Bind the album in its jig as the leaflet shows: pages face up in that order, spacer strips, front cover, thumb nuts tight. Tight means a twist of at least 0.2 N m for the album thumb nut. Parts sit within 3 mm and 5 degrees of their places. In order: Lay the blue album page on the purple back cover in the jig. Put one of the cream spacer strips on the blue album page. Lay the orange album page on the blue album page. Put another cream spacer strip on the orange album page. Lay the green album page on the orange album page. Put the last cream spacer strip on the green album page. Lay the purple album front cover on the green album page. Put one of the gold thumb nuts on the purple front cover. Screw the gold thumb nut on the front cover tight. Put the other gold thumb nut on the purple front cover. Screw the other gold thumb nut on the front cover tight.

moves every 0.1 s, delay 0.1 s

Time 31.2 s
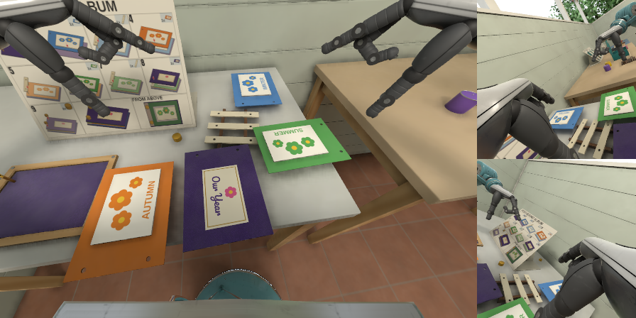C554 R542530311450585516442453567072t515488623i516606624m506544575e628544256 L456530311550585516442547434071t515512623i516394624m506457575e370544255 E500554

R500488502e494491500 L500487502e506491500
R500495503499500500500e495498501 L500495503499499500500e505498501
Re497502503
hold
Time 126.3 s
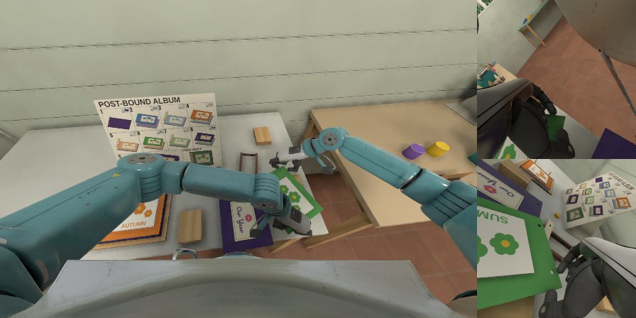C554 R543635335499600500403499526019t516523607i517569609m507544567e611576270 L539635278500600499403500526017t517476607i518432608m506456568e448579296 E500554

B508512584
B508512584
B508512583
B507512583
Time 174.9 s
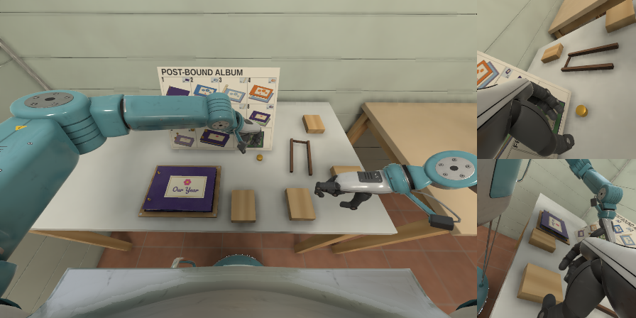C554 R567606291478597492411483542030t516516607i516577608m507544574e635530235 L513610343500600498428499430037t515479624i524427625m506427625e427549305 E500554

R528498501500511501500 L526500504
R515499500 L514500502501499500500
R505500500
hold
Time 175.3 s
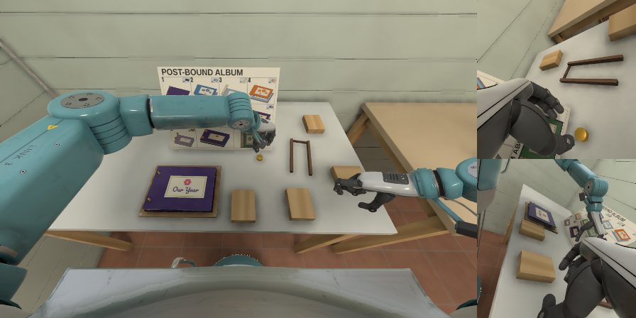C554 R574605291476597494415482550030t516516607i516577608m507544574e634524232 L520610345500600499429499430037t515479624i524427625m506426625e434549306 E500554

hold
hold
hold
R500500499
R499500499
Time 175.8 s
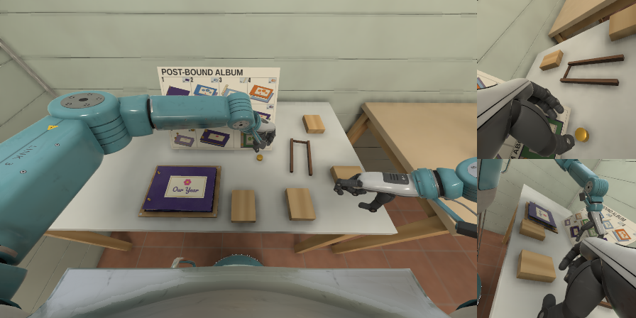C554 R574605291476597494415482550030t516516607i516577608m507544574e634524231 L520610345500600499429499430037t515479624i524427625m506426625e434549306 E500554

R499500499
hold
hold
hold
L500510500
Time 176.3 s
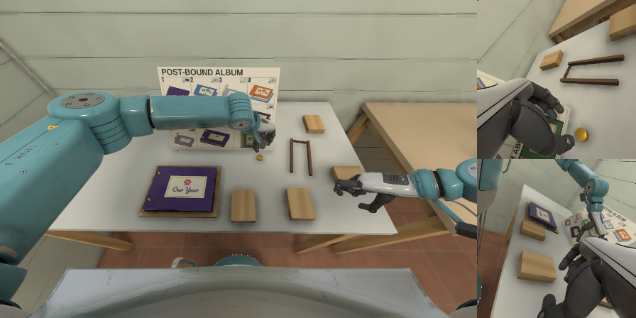C554 R574605291476597494415482550030t516516607i516577608m507544574e634524231 L520610345500600499429499430037t515479624i524427625m506426625e434549306 E500554

L500522499500501500500
L500530499
L500531499
L500527499501500500500
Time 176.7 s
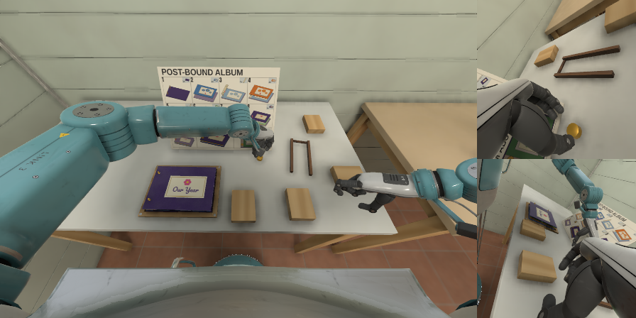C554 R574605291476597494415482550030t516516607i516577608m507544574e634524231 L520621344500600499428499430037t515479624i524427625m506426625e436556304 E500554

L500520500
L500511500
hold
hold
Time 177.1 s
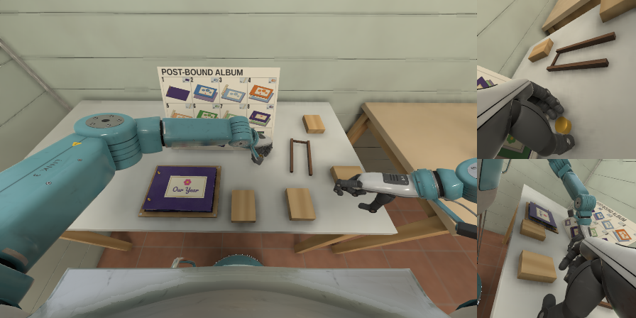C554 R574605291476597494415482550030t516516607i516577608m507544574e634524231 L520626344500600500428500430037t515479624i524427625m506426625e436559304 E500554

hold
L500500500t500495500i500506500m500505500
Lt500489500i500511500m500511500
Lt500489500i500512500m500512500
Li500505500
Lt500497499i499501499m500501499
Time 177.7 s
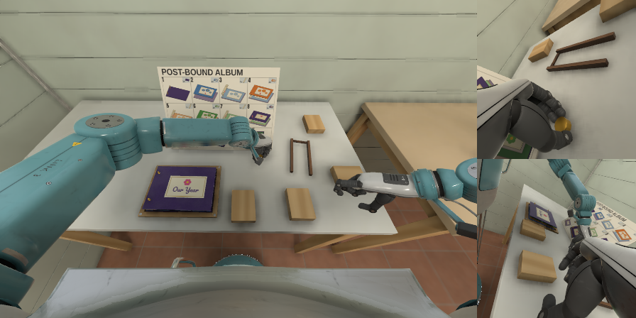C554 R574605291476597494415482550030t516516607i516577608m507544574e634524231 L520626344500600500428500430020t515471624i524436626m506435625e436559304 E500554

Lt501491497i499503498m500502498
Lt501486495i499506498m500505497
hold
Lt500487496i499508498m499507497
